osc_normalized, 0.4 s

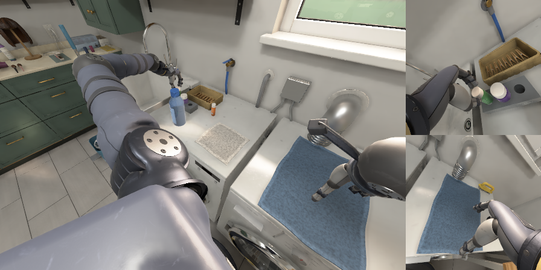R 439 49 197, 0 0 -100, 100 0 0, 96, tips 15 -12 123, 24 105 124, 6 106 125, -10 40 66, -22 39 60. L 324 838 122, 15 9 -99, -85 -49 -17, 29, tips 15 -22 124, 24 -66 126, 6 -66 126, -10 -43 56, -22 -42 51. Base. Head 62 47. Camera 88 71 538, 32 60 -73, 88 -47 0

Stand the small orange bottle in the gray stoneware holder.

[0.000, 0.000, 0.000, 0.000, 0.000, 0.000, -1.00, 0.000, 0.000, 0.000, 0.000, 0.000, 0.000, 0.000, 0.000, 0.000, 0.000, 0.000, 0.000, 0.000, 0.000, 0.000, 0.216, -0.333, 0.182, -0.030, 0.066, -0.147, 0.03, -0.001, 0.023, 0.000, 0.000, -0.057, 0.000, 0.000, -0.064, -0.001, 0.002, 0.013, 0.038, 0.001, 0.017, 0.037, 0.000, 0.000, 0.000, 0.000, 0.000]
